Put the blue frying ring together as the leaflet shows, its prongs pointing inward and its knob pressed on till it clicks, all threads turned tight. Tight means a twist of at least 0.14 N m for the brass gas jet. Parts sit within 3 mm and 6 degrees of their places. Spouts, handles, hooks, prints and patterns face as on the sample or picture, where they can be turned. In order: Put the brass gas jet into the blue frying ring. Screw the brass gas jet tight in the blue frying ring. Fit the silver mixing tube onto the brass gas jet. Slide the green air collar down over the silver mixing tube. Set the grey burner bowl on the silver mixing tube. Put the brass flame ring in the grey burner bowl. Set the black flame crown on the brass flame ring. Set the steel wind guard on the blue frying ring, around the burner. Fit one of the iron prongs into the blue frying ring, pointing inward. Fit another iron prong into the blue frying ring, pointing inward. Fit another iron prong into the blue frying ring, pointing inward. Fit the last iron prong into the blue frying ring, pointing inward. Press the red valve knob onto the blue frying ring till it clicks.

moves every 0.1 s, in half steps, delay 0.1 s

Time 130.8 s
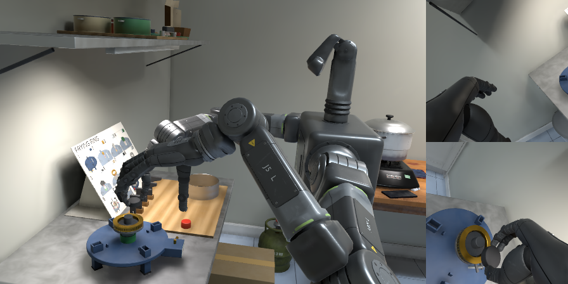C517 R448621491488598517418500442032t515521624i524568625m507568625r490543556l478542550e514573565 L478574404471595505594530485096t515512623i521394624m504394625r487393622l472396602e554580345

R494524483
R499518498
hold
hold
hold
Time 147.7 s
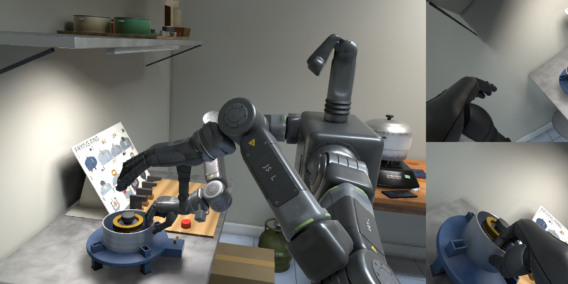C517 R465640483454588508413453513000t515540624i523553625m507553625r490543556l478542551e509576548 L479574404471595505594530485096t515512623i521394624m504394625r487393622l472396602e554579345

R505498502t502511496i499494498m499493496
R509490501t500499500i501500500m501500500
R511480500t501499500i501501500m500501500
R509468501t500498500i500501499m500501499
R507460502t500498500i500501499m500501499
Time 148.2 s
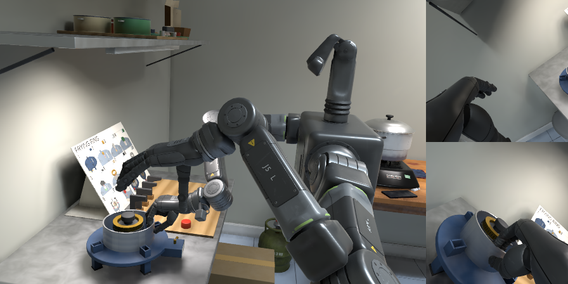C517 R466639484454588509412453513002t515538624i523556626m507556626r490543556l478542551e509575548 L478574404471595505594530485096t515512623i521394624m504394625r487393622l472396602e554579345

R502458518498504501500t500495500i500505500m500505499r500499501l500499501
R495460540496512499500t500491500i500510500m500510499r500498504l500500503e505474526
R487470566492522501500i501508500m499508500l500499504e509484537
R483482584490530501500r500499507e512496547
R485492588487534500500i501501501l501498504e514504552
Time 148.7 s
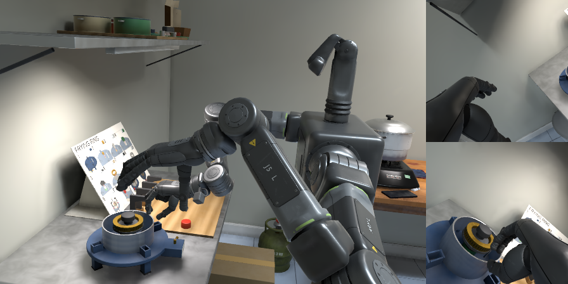C517 R465629491455588511414453522019t515530624i523564625m507565625r490541559l478541554e511569555 L479574404470595505594530485096t515512623i521394624m504394625r487393622l472396602e554579345

R484494586487536500500r500500504e515506548
R486496579487536500500r500500502l501499503e514508540
R486496575485534501500t500499501e515510537
R488500572485534501500e515510537
R488500572484534502500l500500501e516510533
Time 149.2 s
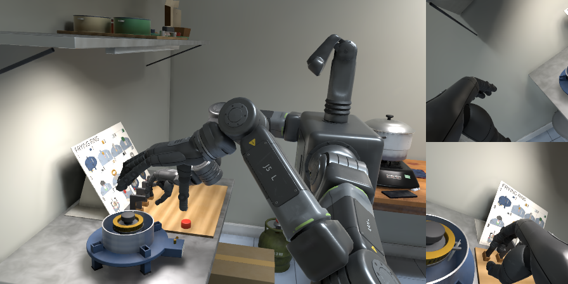C517 R461628513458590513426458553022t515528624i524565626m506566625r490540565l479539559e515571567 L479574404470595505594530485096t515512623i521394624m504394625r487393622l472396602e554580345

R487500570484534502500
R488498568484534502500
R488500568484534502500
R488498568484534502500e515506524
R488498568485534501500e515502524
